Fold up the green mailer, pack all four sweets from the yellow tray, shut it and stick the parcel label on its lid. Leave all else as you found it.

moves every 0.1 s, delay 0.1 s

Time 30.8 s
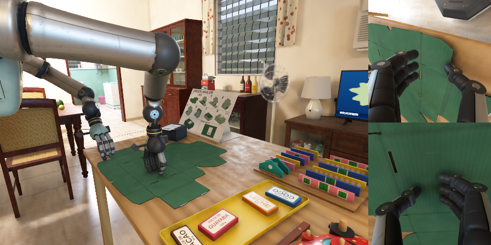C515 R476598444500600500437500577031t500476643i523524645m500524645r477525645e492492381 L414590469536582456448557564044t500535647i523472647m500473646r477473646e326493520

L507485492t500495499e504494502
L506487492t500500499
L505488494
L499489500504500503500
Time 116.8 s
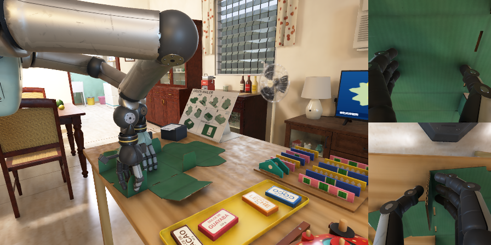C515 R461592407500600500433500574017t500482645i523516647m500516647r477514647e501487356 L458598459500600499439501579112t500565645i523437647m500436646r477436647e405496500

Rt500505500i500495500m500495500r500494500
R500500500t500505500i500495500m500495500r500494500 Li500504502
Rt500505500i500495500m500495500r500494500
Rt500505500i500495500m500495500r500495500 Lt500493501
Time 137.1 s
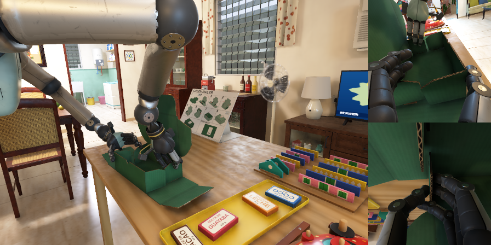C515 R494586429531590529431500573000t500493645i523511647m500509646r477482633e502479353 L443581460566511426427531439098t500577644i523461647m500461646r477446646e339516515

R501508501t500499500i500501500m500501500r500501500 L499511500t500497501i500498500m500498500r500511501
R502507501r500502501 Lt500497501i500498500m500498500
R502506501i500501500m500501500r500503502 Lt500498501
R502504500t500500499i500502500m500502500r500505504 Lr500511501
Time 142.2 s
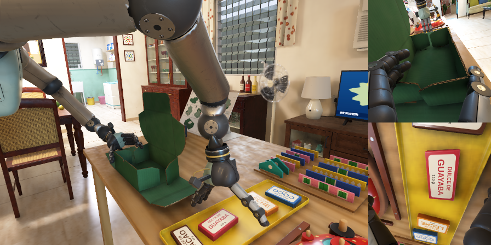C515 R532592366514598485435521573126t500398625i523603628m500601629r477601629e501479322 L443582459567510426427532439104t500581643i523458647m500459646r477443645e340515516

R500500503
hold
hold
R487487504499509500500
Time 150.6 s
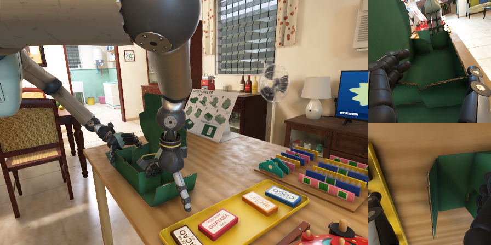C515 R492589392492599511442486580126t500408635i523591636m500589637r477589638e500483319 L443582460567511426428532439103t500580643i523458647m500459646r477443645e339516516

Rt500507505i500494504m500494504r500493504
R500500501t500508505i500493504m500493504r500494504
R500500502t500507504i500493504m500494504r500494504
R499501502t500507504i500494504m500494503r500495503
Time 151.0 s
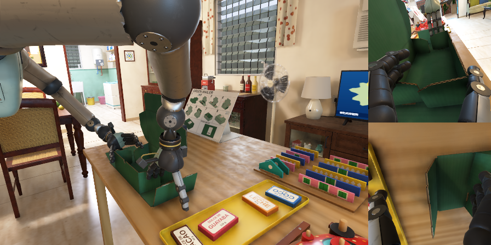C515 R492589392492599511442486580126t500416640i523584641m500582642r477581642e500483319 L443582460567511426428532439103t500580643i523458647m500459646r477443645e339516516

R499502501i500496503m500495503r500494503
R499502501501500500500i500496503m500494503r500493503
R499502501501500501500t500503502i500494503r500494502
R500503500501500501500t500503502i500494503m500496502
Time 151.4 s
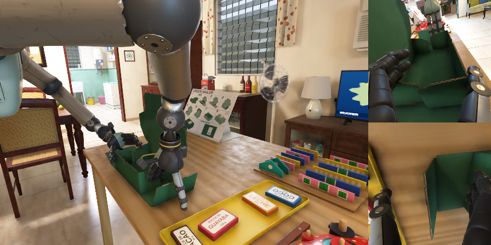C515 R492590393491599512442485580126t500421643i523579644m500576645r477575646e500483319 L443582460567511426428532439103t500580643i523458647m500459646r477443645e339516516

R500503501502500501500t500504502i500494502m500496501r500495500
R500503501502500502500t500505501i500495501m500494500r500495500
R499502501503500502500i500496501m500495500r500496500
R500502501503500502500t500503500i500495500m500496500r500495500
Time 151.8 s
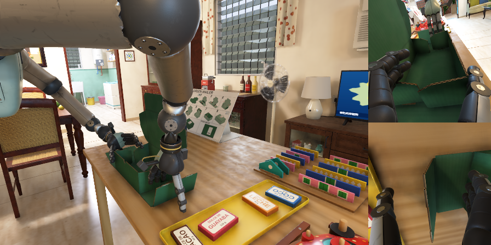C515 R492591393489598515442482580126t500426645i523572647m500569647r477568647e499484318 L443582460567511426428532439103t500580643i523458647m500459646r477443645e339516516

R500501501502500502500t500502500i500495500m500495500r500496500
R500501501502500502500t500504500r500496500
R499501501503500502500t500504500i500496500m500496500r500496500
R499502500503500502500t500504500i500496500m500496500r500496500
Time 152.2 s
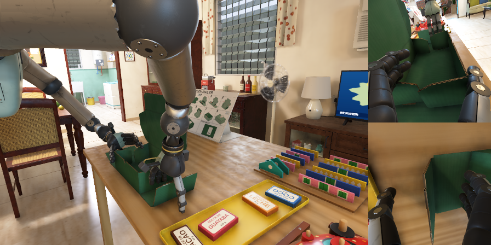C515 R492592394486597518443477579117t500429645i523566647m500564647r477563647e499485316 L443582460567511426428532439103t500580643i523458647m500459646r477443645e339516516

R499502501503500502500t500504500i500496500m500496500r500496500
R500501501503500502500t500504500i500496500m500496500r500496500
R500501501t500504500i500496500m500496500r500496500
R500501501502500501500t500504500i500496500m500496500r500496500
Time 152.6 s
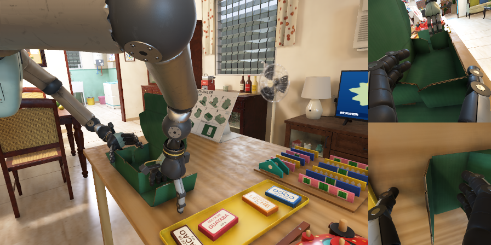C515 R492592394483596523444472578108t500434646i523561647m500560647r477558647e498486314 L443582460567511426428532439103t500580643i523458647m500459646r477443645e339516516

R499501501502500502500t500504500i500496500m500496500r500496500
R499501500502500502500t500504500i500496500m500496500r500496500
Rt500504499i500496500m500496500r500496500
R500500500501500500500t500504499i500496500m500496500r500496500
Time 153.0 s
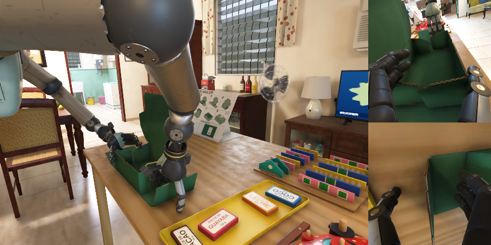C515 R492593394481595525444469577099t500439646i523557647m500555647r477554647e498487312 L443582460567511426428532439103t500580643i523458647m500459646r477443645e339516516

R500500501501500500500t500504500i500496500m500496500r500495500
Rt500504500i500496500m500495500r500495500
Rt500505500i500496500m500495500r500495500
Rt500505500i500496500m500495500r500495500
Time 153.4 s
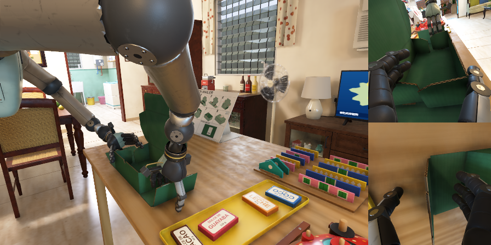C515 R492593394481595526444468577090t500443645i523552647m500550647r477549647e497487312 L443582460567511426428532439103t500580643i523458647m500459646r477443645e339516516

Rt500505500i500496500m500495500r500495500
Rt500504500i500495500m500495500r500495500
Rt500504500i500495500m500495500r500495500
Rt500505500i500495500m500495500r500495500
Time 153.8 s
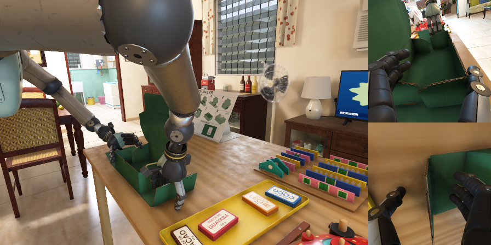C515 R492593394481595526444468577079t500448645i523547647m500545647r477543647e497487312 L443582460567511426428532439103t500580643i523458647m500459646r477443645e339516516

Rt500505500i500495500m500495500r500495500
Rt500505500i500495500m500495500r500495500
Rt500505500i500495500m500495500r500495500
Rt500504500i500495500m500495500r500495500
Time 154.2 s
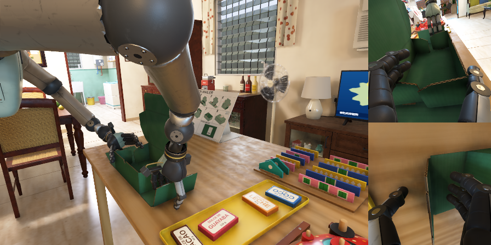C515 R492593394481595526444468577069t500452645i523542647m500539647r477538647e497487312 L443582460567511426428532439103t500580643i523458647m500459646r477443645e339516516

Rt500504500i500495500m500495500r500495500
Rt500504500i500495500m500495500r500495500
Rt500505500i500495500m500495500r500495500
Rt500505500i500495500m500495500r500495500
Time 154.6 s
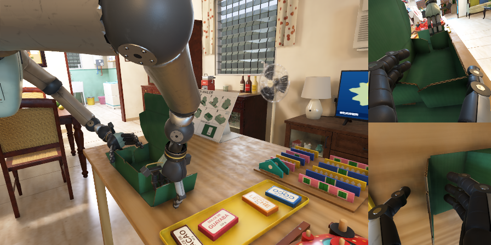C515 R492593394481595526444468577059t500457645i523536647m500534647r477532647e497487312 L443582460567511426428532439103t500580643i523458647m500459646r477443645e339516516

Rt500505500i500495500m500495500r500495500
Rt500505500i500495500m500495500r500495500
Rt500505500i500495500m500495500r500495500
Rt500505500i500495500m500495500r500495500
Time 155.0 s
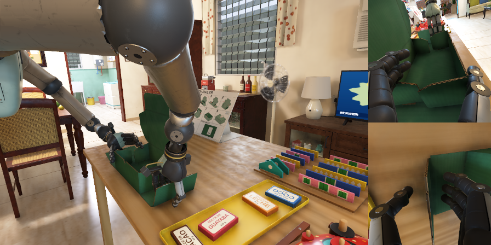C515 R492593394481595526444468577049t500462645i523531647m500528647r477527647e497487312 L443582460567511426428532439103t500580643i523458647m500459646r477443645e339516516

Rt500505500i500494500m500495500r500495500
Rt500505500i500494500m500495500r500495500
Rt500505500i500494500m500495500r500495500
Rt500506500i500494500m500495500r500495500
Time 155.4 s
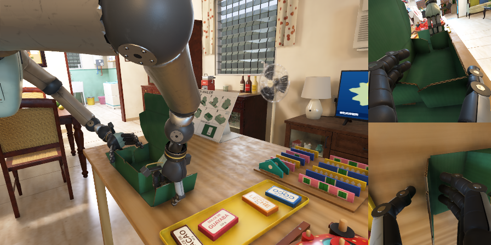C515 R492593394481595526444468577038t500467645i523525647m500523647r477521647e497487312 L443582460567511426428532439103t500580643i523458647m500459646r477443645e339516516

Rt500506500i500494500m500495500r500495500
Rt500506500i500494500m500495500r500495500
Rt500506500i500494500m500495500r500494500
Rt500506500i500494500m500494500r500494500
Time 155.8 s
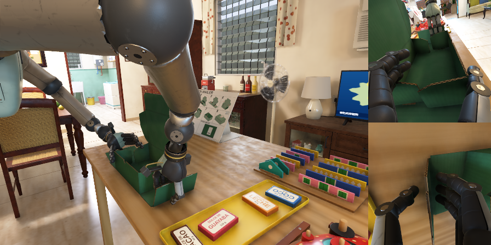C515 R492593394481595526444468577026t500473645i523518647m500517647r477516647e497487312 L443582460567511426428532439103t500580643i523458647m500459646r477443645e339516516

Rt500506500i500494500m500494500r500494500
Rt500506500i500494500m500494500r500494500
Rt500506500i500494500m500494500r500494500
Rt500506500i500494500m500494500r500494500
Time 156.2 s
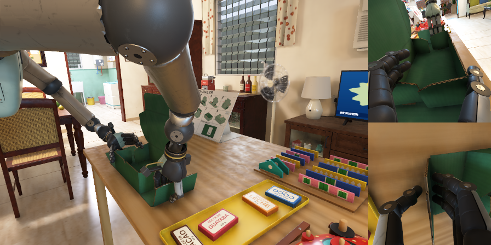C515 R492593394481595526444468577014t500479645i523511647m500510647r477509647e497487312 L443582460567511426428532439103t500580643i523458647m500459646r477443645e339516516

Rt500506500i500494500m500494500
Rt500506500
Rt500506499
Rt500506499
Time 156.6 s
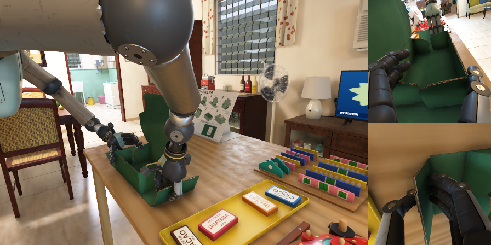C515 R492593394481595526444468577002t500485645i523505647m500505647r477505647e497487312 L443582460567511426428532439103t500580643i523458647m500459646r477443645e339516516

Rt500506497i500496498m500495498r500495498
Rt500514493i500491495m500491495r500490495
Rt500521488i500487493m500486493r500486493
Ri500488494
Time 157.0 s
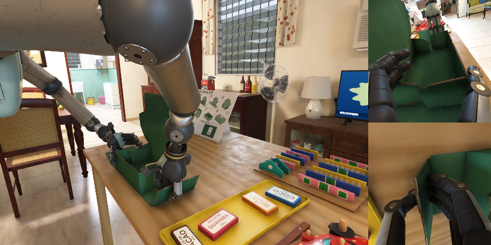C515 R492593395481595526444468576000t500487645i523504646m500504647r477504647e497487312 L443582460567511426428532439103t500580643i523458647m500459646r477443645e339516516

Rt500521489
Rr500487494
hold
R500499500
R499497500498500499500
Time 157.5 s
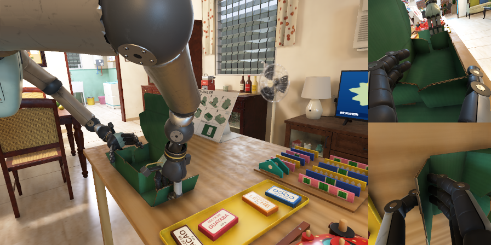C515 R492593395481595526444468576000t500488644i523504646m500503646r477503647e497487312 L443582460567510426428532439103t500580643i523458647m500459646r477443645e339516516

R498495502497500498500
R497493503496500498500
R497490504495500496500
R496488505493500495500
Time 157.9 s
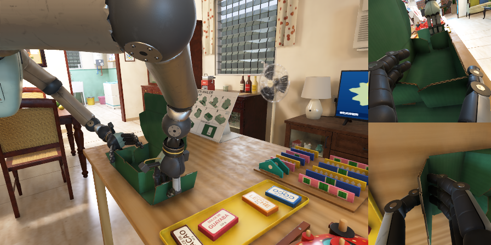C515 R491590396485597521443474578000t500488644i523503646m500503646r477503647e499485315 L443582460567511426428532439103t500580643i523458647m500459646r477443645e339516516

R494485507492500495500
R493483509491500494500
R491482511491500493500e507487535
R490482513491500493500e506486538
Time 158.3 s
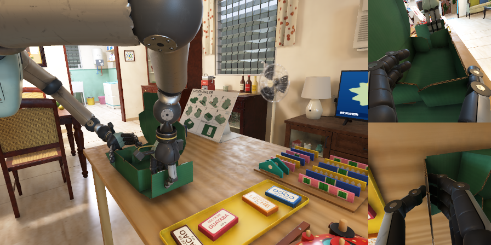C515 R488583399494599509441489580000t500489644i523503646m500503646r477503647e502481327 L443582460567511427428532439103t500580643i523458647m500459646r477443645e339515516

R489483514492500494500e505487540
R488484516492500494500e502488544
R487486517492500495500t500519491r500486493e500486545
R487488518493500495500e496481548
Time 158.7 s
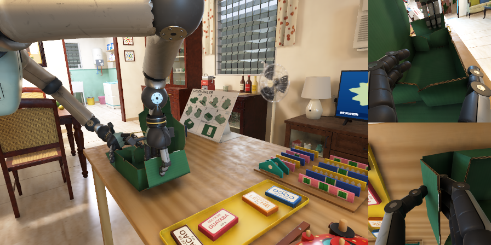C515 R484577405503600496441504581000t500489644i523504646m500504647r477503647e503475345 L443582460567511427428532439103t500580643i523458647m500459646r477442645e339515516

R491493512495500496500e495486536
R496497506e498492515
Re500499502
R500500500
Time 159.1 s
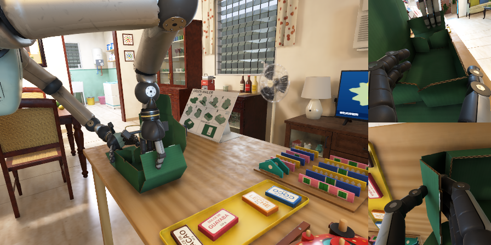C515 R482575408506599492442510580000t500489644i523504646m500504647r477504647e502471354 L443582460567511426428532439103t500580643i523458647m500459646r477443645e339515516

hold
Rt500518491m500486493
R496498505498500499500e497494514
R491496512495500497500e491485535
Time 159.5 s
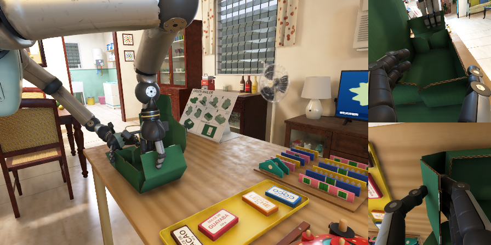C515 R481575409507599491441511580000t500489644i523504646m500504647r477503647e501470357 L443582460567511427428532439103t500579643i523458647m500459646r477443645e339515516

R488495517494500496500e486482545
R487495518494500495500e483482545
R488497517494500495500e480484545
R489499515494500496500e478486542
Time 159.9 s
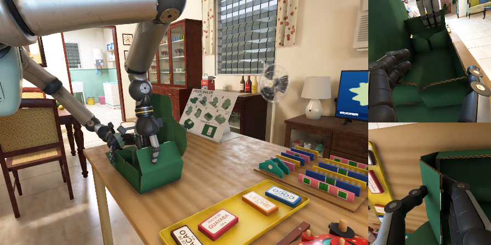C515 R476573416513597481443523579000t500489644i523504646m500504647r477503647e495463376 L443582460567510426428532439103t500579643i523458647m500459646r477443645e339515516

R491500513496500497500e481489532
R493500510497500497500e484495525
R495501507e490497515
hold
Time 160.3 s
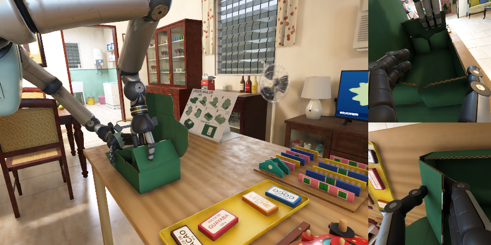C515 R473573420518595476444530577000t500489644i523504646m500504647r477504647e488459387 L443582460567510427428532439102t500579643i523458647m500459646r477443645e339515516

Rt500518492r500485492
hold
Rt500516493i500489495m500487493r500486493 Lt500497501m500499500
R503499497t500507497i500495498m500494497r500494497 L496510500i500496501m500495501r500510502
R508499490502500501500t500500499i500501500m500501500r500501500 L495510498t500496502i500487502m500487502r500500503
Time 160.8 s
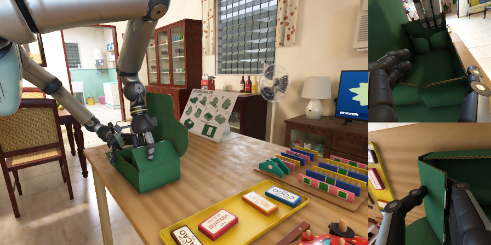C515 R473573420517595476444530577000t500489644i523504647m500504647r477504647e488459387 L443582460567511427428532438102t500579644i523457647m500459646r477443645e339515516

R512500484503500502500t500499500 L494511497t500496501i500474500m500475501r500489502
R514501481504500503500t500499500m500501500 L493511497t500496501i500479500m500474499r500492502
R514503480504500503500t500499500i500501499r500500499 L495511498t500496500i500486498m500482498r500497501
R514506480504500503500t500498500i500502500m500502500r500502500 Lt500497500i500492498r500500501
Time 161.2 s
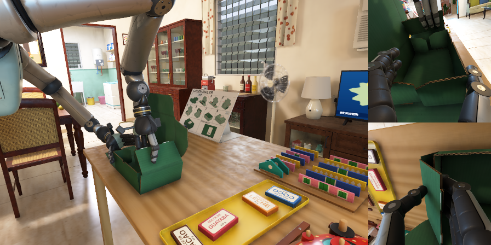C515 R478573413515597480443525578001t500487644i523506647m500506647r477506648e494458375 L442583459567510427428531438124t500576644i523434648m500433648r477426645e339516515

R514509481504501504500t500494500i500507499m500506499r500507499 L497509501t500497500i500495499r500502502
R512510484505500504500t500489500i500512500m500512499r500513499 Lr500504503
R508501488505500503500t500488501i500513500m500514500r500514500e511508467 Lt500498501r500506504
R504488494504500503500m500511500e508502470 Lr500509504
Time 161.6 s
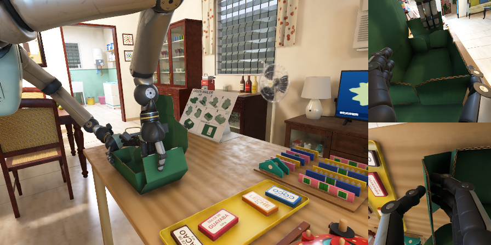C515 R483577406510599487442516580014t500480644i523513646m500513646r477513646e499461360 L442583458567511427428532438126t500573644i523428646m500429647r477422644e339516515

R501478499505500504500t500495501 Lr500510504
R500472501506500505500t500499501r500502500 Lr500512504
R501473498508500506500t500501500 Lr500512504
R504476494510500508500t500502500 Lr500512504
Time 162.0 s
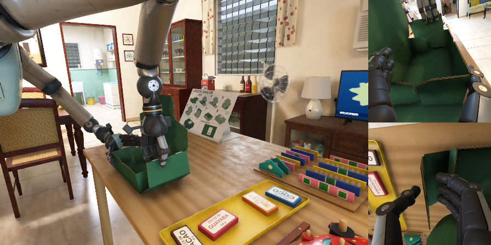C515 R484567405504600496441506581029t500474645i523521647m500521647r477521647e501457346 L442583459567510427428532438126t500573644i523428647m500429647r477424645e339516515

R509482488512500509500t500503500 Lr500512504
R513489482513500511500 Lr500513504
R516500477514500511500
R518510475515500511500 Lr500513504
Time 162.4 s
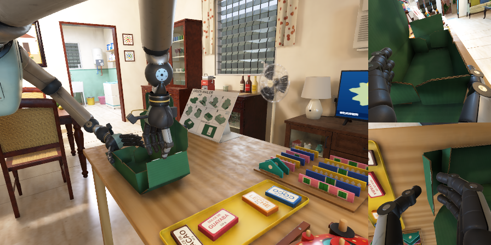C515 R488560400490598514442482580027t500477645i523521647m500521647r477521647e498461318 L442583459567510427428532438126t500573644i523428647m500429647r477426646e339516515

R514511481511500508500 Lt500498502
R506505492 Lr500513505
Lr500514505
hold
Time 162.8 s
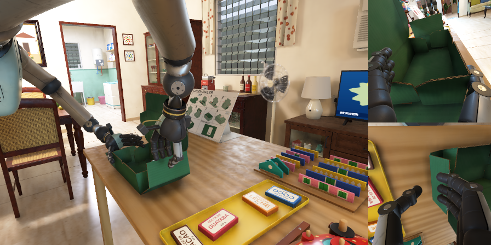C515 R492564393481594527444467576026t500477645i523521647m500521647r477521647e495467307 L442583459567511427428532438126t500574645i523428647m500429647r477426646e339515515

Lt500497501r500515505
R500500500 Lt500497501
Lt500497501
L498509501
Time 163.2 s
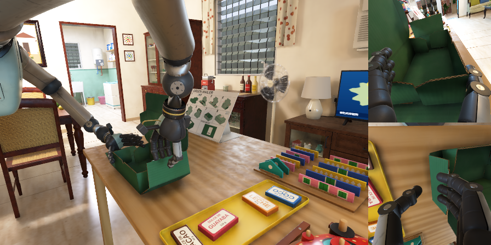C515 R492564394481595526444468576026t500477645i523521647m500521647r477521647e495467307 L442583459567511427428532438126t500573645i523428647m500429647r477427646e339515515

L499509501r500515504
Lr500515504
Lt500498500
hold
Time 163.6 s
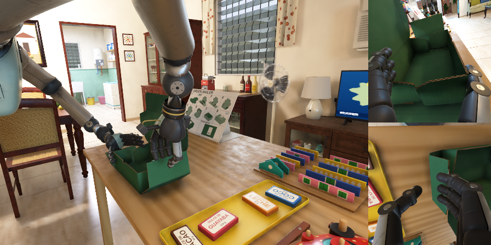C515 R492564394481595526444468576026t500477645i523521647m500521647r477521647e495467307 L442583459568511427428532438126t500573645i523428647m500429647r477430647e339516515

hold
R494494522493501491500
R490491544486501481500e520482581 Lr500512504
R489498556485500479500e516486602 Lr500512504
R489509555488501482500e504495604 Lr500512504
